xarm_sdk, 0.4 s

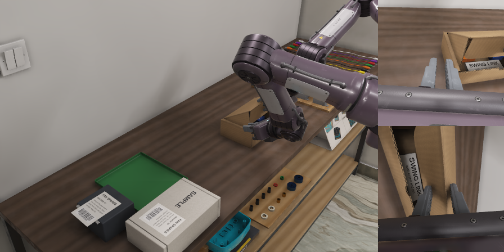R 540 -129 132, 69 -3 -73, 73 -4 69, 30. L 509 28 120, 86 -26 -45, -28 -96 3, 14. Base. Camera -23 1028 823, 53 -66 -53, -79 -62 -1
right.set_servo_cartesian([539.7, -129.4, 132.1, 136.6, -0.4, 87.3])
right.set_gripper_position(230)
left.set_servo_cartesian([508.7, 28.4, 119.9, 175.7, -63.4, -12.2])
left.set_gripper_position(109)
base.move(0.0, 0.0, 0.0)

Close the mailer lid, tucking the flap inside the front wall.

right.set_servo_cartesian([528.0, -128.0, 111.3, 134.3, 0.0, 87.4])
right.set_gripper_position(280)
left.set_servo_cartesian([520.5, 109.0, 162.3, 153.2, -61.3, 14.5])
left.set_gripper_position(264)
base.move(0.1, 0.0, 0.0)
